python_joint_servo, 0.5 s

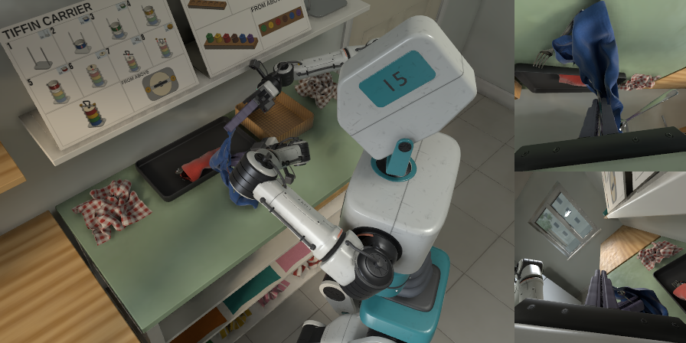R joints 105 57 -110 97 1 38 -40, 535 -76 1071, 23 96 -17, 58 -27 -77, 2. L joints 111 -9 -118 99 48 -82 123, 548 -70 929, 87 4 -49, -4 100 0, 8. Torso joints 290. Base. Camera 51 764 1942, 29 -61 -74, -90 -43 0
right.servo_j([1.827, 0.996, -1.912, 1.693, 0.024, 0.665, -0.690])
right.gripper.move(0.002)
left.servo_j([1.934, -0.151, -2.064, 1.734, 0.846, -1.425, 2.145])
left.gripper.move(0.008)
torso.move(0.290)
base.move(0.000, 0.000, 0.000)

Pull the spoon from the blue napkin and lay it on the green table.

right.servo_j([1.884, 0.986, -1.950, 1.692, 0.053, 0.668, -0.684])
right.gripper.move(0.000)
left.servo_j([1.935, -0.150, -2.063, 1.733, 0.849, -1.423, 2.142])
left.gripper.move(0.000)
torso.move(0.289)
